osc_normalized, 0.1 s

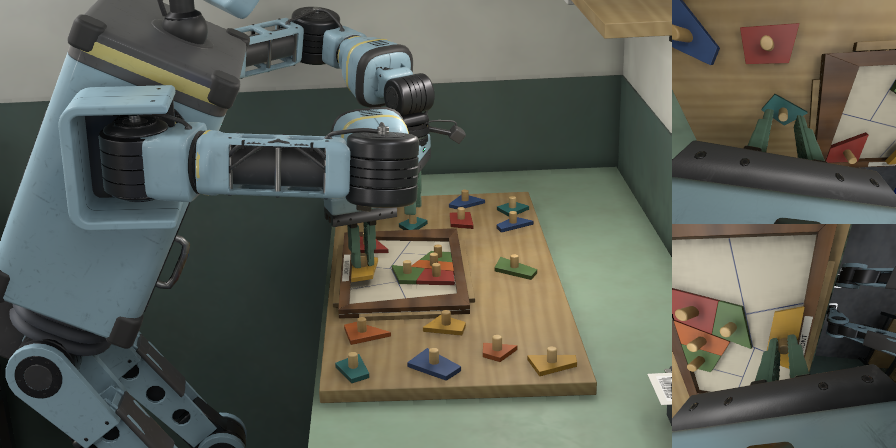R 369 -3 60, -1 0 -100, -96 -28 1, 13. L 473 222 66, 0 -1 -100, -33 -94 1, 31. Base. Camera 324 -1715 799, 0 93 -37, 100 -2 -6

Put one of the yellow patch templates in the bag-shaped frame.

[-0.003, -0.001, -0.020, 0.000, 0.000, 0.000, 0.88, 0.000, 0.000, -0.040, 0.000, 0.000, 0.000, 0.44, 0.000, 0.000, 0.000]
